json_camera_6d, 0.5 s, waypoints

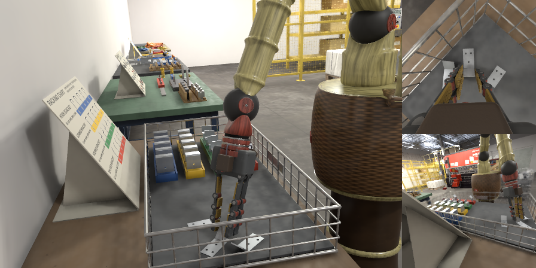R 53 210 788, -14 99 4, -81 -14 57, 31. Base. Camera 500, -6 -95 -31
{"arm": {"position": [0.053, 0.210, 0.788], "rotation": [-0.569, -0.047, -0.821, -0.810, -0.135, 0.570], "gripper": 0.031}, "base": [0.000, 0.000, 0.000]}

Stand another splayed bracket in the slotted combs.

{"arm": {"position": [0.053, 0.194, 0.796], "rotation": [-0.610, -0.028, -0.792, -0.783, -0.126, 0.609], "gripper": 0.000}, "base": [0.000, 0.000, 0.000]}
